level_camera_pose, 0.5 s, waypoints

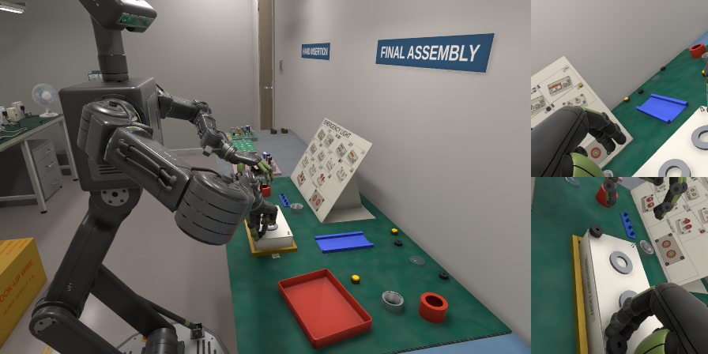R -29 499 816, -1 100 0, 42 0 91, 21, tips 9 29 123, 25 61 125, 6 68 125, -10 43 56, -22 42 51. L -29 427 1001, 34 92 -20, -91 37 17, 61, tips 15 -9 125, 23 -85 126, 6 -84 125, -10 -40 66, -22 -39 60. Base. Camera 564, 0 37 93, 100 1 0
R493625454499600500542500591021t500500500i500500500m500500500r500500500l500500500 L493607500534592480409537517061t500500500i500500500m500500500r500500500l500500500 B500500500

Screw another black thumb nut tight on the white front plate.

R494625454500600499500501600031t505496502i498509500m500503500r500498507l500498507 Li500500499
